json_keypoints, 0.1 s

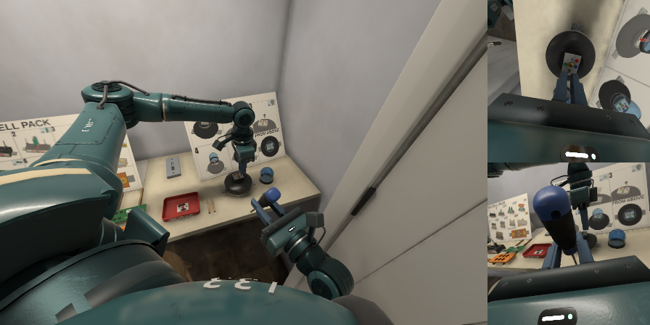R 345 154 140, 41 91 0, 91 -41 0, 27. L 466 294 92, -1 0 -100, 62 78 0, 8. Base. Head 33 40. Camera 100 47 494, 64 42 -64, 55 -83 0
{"right": {"points": [295.4, 44.7, 139.5, 323.3, 163.8, 139.7, 365.9, 144.6, 139.6]}, "left": {"points": [466.3, 293.6, 211.9, 474.3, 304.6, 91.8, 456.9, 282.7, 91.9]}, "base": [0.0, 0.0, 0.000], "head": [0.583, 0.699]}

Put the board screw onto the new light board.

{"right": {"points": [295.2, 44.6, 139.8, 335.3, 158.1, 140.0, 353.5, 149.9, 139.9]}, "left": {"points": [465.4, 294.6, 208.9, 473.0, 304.4, 88.8, 457.1, 284.5, 88.9]}}
